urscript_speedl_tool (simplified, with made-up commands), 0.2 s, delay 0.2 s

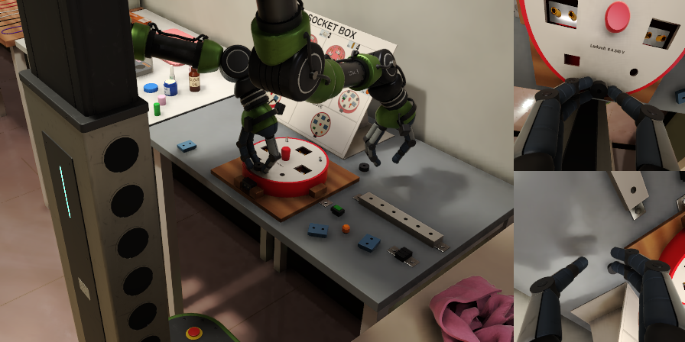R 310 768 1236, -7 100 -1, -98 -7 -17, 33, tips 0 -25 146, 12 24 146, -12 24 146. L 10 762 1195, 0 100 1, 72 1 -70, 20, tips 0 20 146, 12 -18 147, -12 -17 147. Base. Camera 836, 0 55 84, 100 -1 0

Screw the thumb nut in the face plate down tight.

right: speedl(in_tool([0.000, 0.000, 0.000, 0.00, 0.00, 0.00]), a=5)
right: rq_move(188)
right: set_thumb([0.000, 0.000, 0.000])
right: set_index([0.000, 0.000, 0.000])
right: set_middle([0.000, 0.000, 0.000])
left: speedl(in_tool([0.000, 0.003, 0.002, 0.01, 0.05, 2.02]), a=5)
left: rq_move(250)
left: set_thumb([0.000, -0.049, -0.016])
left: set_index([0.000, 0.008, -0.007])
left: set_middle([0.000, 0.013, -0.012])
set_base([0.000, 0.000, 0.00])
